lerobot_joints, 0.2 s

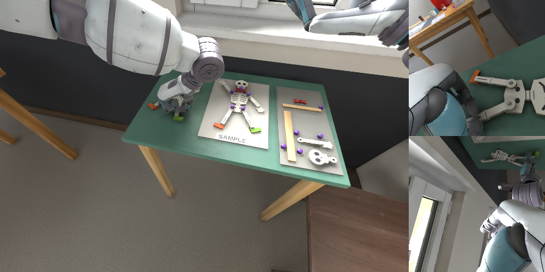R joints 107 81 -67 133 -3 -6 -66, 701 -206 408, 67 38 63, 27 67 -69, 85, tips 21 -14 152, 22 129 153, 8 54 93. L joints 139 25 -119 106 85 -99 168, 700 112 8, 4 -3 -100, -1 -100 3, 0, tips 25 -43 133, 27 -71 136, 9 -56 78. Torso joints 274. Base. Camera 253 2 473, 59 1 -81, 2 -100 0
{"right_j1.pos": 107.1, "right_j2.pos": 80.9, "right_j3.pos": -67.1, "right_j4.pos": 133.4, "right_j5.pos": -3.5, "right_j6.pos": -6.3, "right_j7.pos": -66.1, "right_grip.pos": 72, "right_thumb_x.pos": 21.5, "right_thumb_y.pos": -13.7, "right_thumb_z.pos": 151.9, "right_index_x.pos": 21.8, "right_index_y.pos": 129.3, "right_index_z.pos": 152.8, "right_middle_x.pos": 8.3, "right_middle_y.pos": 54.3, "right_middle_z.pos": 93.4, "left_j1.pos": 138.5, "left_j2.pos": 25.0, "left_j3.pos": -118.6, "left_j4.pos": 105.6, "left_j5.pos": 84.9, "left_j6.pos": -98.6, "left_j7.pos": 168.3, "left_grip.pos": 0, "left_thumb_x.pos": 24.7, "left_thumb_y.pos": -42.8, "left_thumb_z.pos": 133.1, "left_index_x.pos": 27.3, "left_index_y.pos": -71.0, "left_index_z.pos": 135.6, "left_middle_x.pos": 8.8, "left_middle_y.pos": -55.9, "left_middle_z.pos": 78.4, "t1.pos": 274.4, "forward.pos": 0.0, "left.pos": 0.0, "turn_left.pos": 0.0}

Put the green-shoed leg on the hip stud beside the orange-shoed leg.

{"right_j1.pos": 107.4, "right_j2.pos": 78.6, "right_j3.pos": -68.3, "right_j4.pos": 133.5, "right_j5.pos": 8.6, "right_j6.pos": -12.6, "right_j7.pos": -71.0, "right_grip.pos": 72, "right_thumb_x.pos": 21.2, "right_thumb_y.pos": -13.5, "right_thumb_z.pos": 151.9, "right_index_x.pos": 21.8, "right_index_y.pos": 129.5, "right_index_z.pos": 152.5, "right_middle_x.pos": 8.2, "right_middle_y.pos": 54.5, "right_middle_z.pos": 94.1, "left_j1.pos": 138.2, "left_j2.pos": 24.9, "left_j3.pos": -118.8, "left_j4.pos": 105.4, "left_j5.pos": 84.7, "left_j6.pos": -98.4, "left_j7.pos": 168.3, "left_grip.pos": 0, "left_thumb_x.pos": 25.6, "left_thumb_y.pos": -48.3, "left_thumb_z.pos": 130.6, "left_index_x.pos": 28.1, "left_index_y.pos": -65.3, "left_index_z.pos": 132.4, "left_middle_x.pos": 8.8, "left_middle_y.pos": -55.9, "left_middle_z.pos": 78.3, "t1.pos": 277.6, "forward.pos": 0.0, "left.pos": 0.0, "turn_left.pos": 0.0}
